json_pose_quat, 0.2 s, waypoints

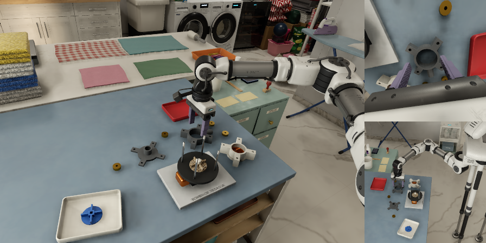R 748 91 64, -1 0 -100, 100 6 -1, 70. Base. Camera 189 476 582, 70 -40 -60, -45 -89 7
{"arm": {"position": [0.748, 0.091, 0.064], "rotation": [0.002, -0.687, -0.727, 0.002], "gripper": 0.070}, "base": [0.000, 0.000, 0.000]}

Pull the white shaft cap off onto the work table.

{"arm": {"position": [0.729, 0.102, 0.118], "rotation": [0.002, -0.688, -0.725, 0.002], "gripper": 0.037}}
